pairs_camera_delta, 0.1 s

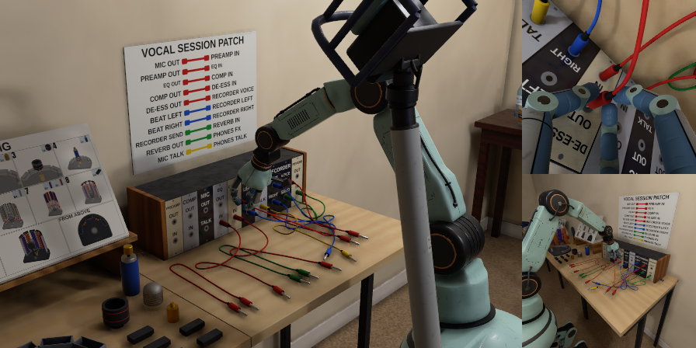R -50 82 1789, -33 72 61, -52 40 -76, 14, tips 0 -20 147, 11 7 146, -11 7 146. Base. Camera 782, 0 -94 -33

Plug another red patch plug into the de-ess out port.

position x=+0 y=-1 z=+1 rotation rx=+0.0 ry=+0.0 rz=+0.0 grip=-1 thumb thumb_x=+0 thumb_y=+0 thumb_z=+0 index index_x=+3 index_y=+0 index_z=+1 middle middle_x=+4 middle_y=-2 middle_z=+0
